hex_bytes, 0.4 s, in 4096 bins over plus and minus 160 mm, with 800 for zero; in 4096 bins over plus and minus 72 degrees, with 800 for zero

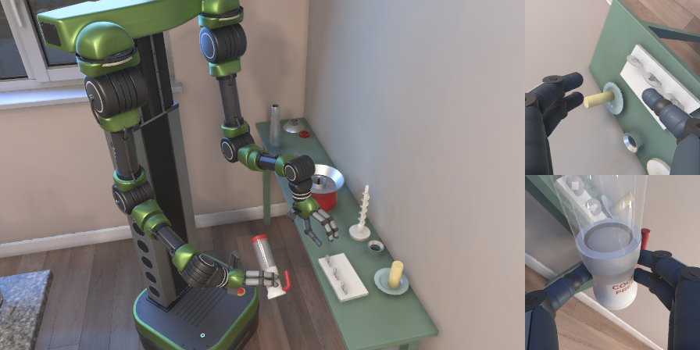R 12 996 831, 97 23 7, 24 -84 -49, 39, tips 0 -28 145, 12 28 146, -12 28 146. L 183 918 935, 49 61 -62, -42 79 45, 62, tips 0 41 145, 12 -39 146, -12 -39 147. Base. Camera 1806, -1 58 81, 100 1 0

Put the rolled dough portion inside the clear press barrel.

800800800800800800CE680080080080080080080080080050869CB6C7FD72D668803800800800800800800800800800800800800
